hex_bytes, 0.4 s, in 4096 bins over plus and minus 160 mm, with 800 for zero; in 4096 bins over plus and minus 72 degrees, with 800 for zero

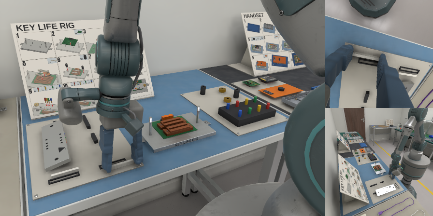R -110 379 458, -12 99 -6, -88 -13 -46, 57. Base. Camera 396, 1 45 89, 100 -2 0

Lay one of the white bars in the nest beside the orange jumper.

7EE80375880180380168E800800800
